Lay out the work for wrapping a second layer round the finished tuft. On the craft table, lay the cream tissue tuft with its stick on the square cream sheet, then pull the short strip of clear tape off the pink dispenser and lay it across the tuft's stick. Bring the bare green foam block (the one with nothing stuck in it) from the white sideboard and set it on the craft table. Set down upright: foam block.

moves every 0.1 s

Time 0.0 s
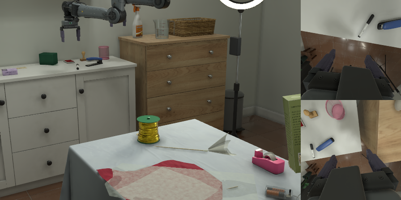C516 R445568970500600500586500550094e523522924 L374584887500600500586500550094e453539844

hold
B500500502
B501500508
B503500515
B505500523
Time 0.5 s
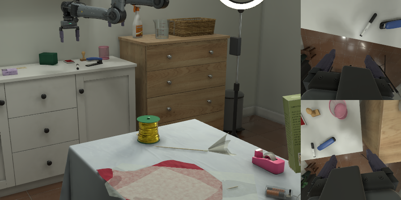C516 R441568968500600500585500553094e521522925 L373584883500600500585500553094e453539843

B506499530
B507499537
B508500544
B509500550
B510499556
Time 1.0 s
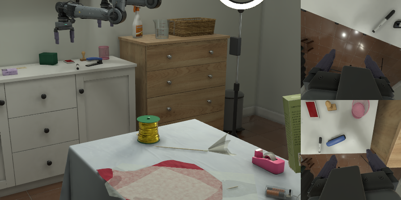C516 R422568958500600500575500566094e509522928 L369584862500600500575500567094e454539837

B511499561
B512500566
B513500570
B514500573
B514499576
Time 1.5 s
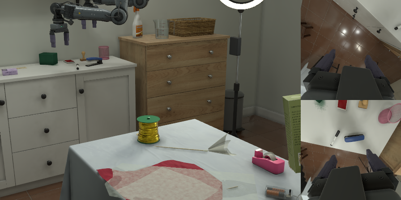C516 R395568934500600500554500584094e487522929 L369584828500600500554500584094e459539827

B515499579
B515500580
B515500581
B515500581
B515500580
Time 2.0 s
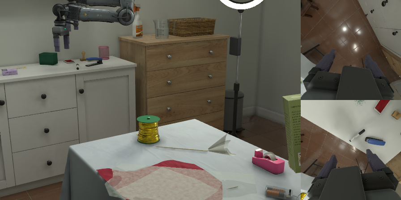C516 R373568899500600500526500597094e463522923 L382584790500600500525500597094e467539816

B515500579
B514499577
B514499575
B513500571
B512500567
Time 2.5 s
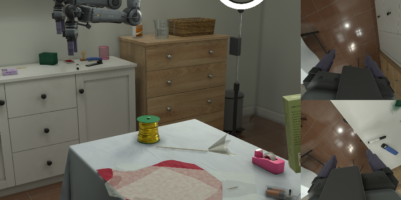C516 R364568862500600500497500600094e442522910 L403584760500600500497500600094e477539809

B512500563
B511499558
B509499551
B508500545
B507500539
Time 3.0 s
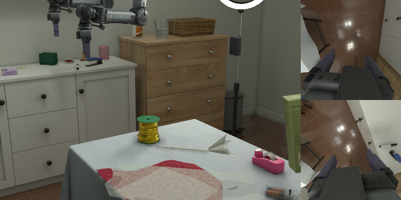C516 R364568834500600500477500597094e430522897 L423584743500600500476500597094e486539806

B506499533
B505499525
B504500518
B502500510
hold
